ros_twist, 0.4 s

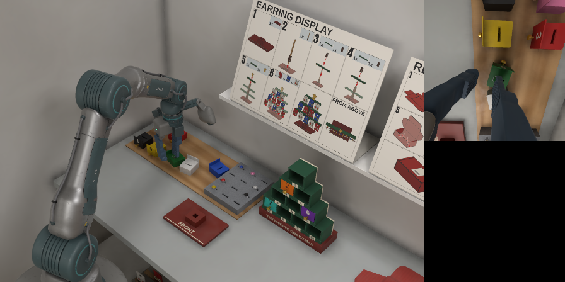R 569 179 52, -1 1 -100, 97 -25 -1, 32. Base. Camera -416 -935 1277, 57 54 -62, 69 -72 0

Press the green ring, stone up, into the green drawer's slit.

twist: {linear: {x: 0.014, y: -0.003, z: -0.010}, angular: {x: 0.00, y: 0.00, z: 0.00}}
gripper: {position: 0.032}
cmd_vel: {linear: {x: 0.000, y: 0.000}, angular: {z: 0.000}}
